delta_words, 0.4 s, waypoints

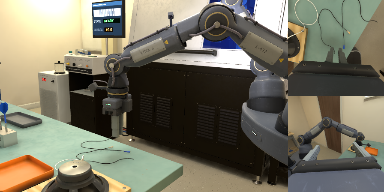R 125 -3 1091, 0 7 -100, -100 -1 0, 110. L -83 305 817, -1 100 0, 38 0 92, 15. Camera 389, 0 22 98, 100 -1 0

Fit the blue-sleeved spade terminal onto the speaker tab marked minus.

R right 0 tipaway 0 L right 18 down 40 away 36 ccw 8 tipright 1
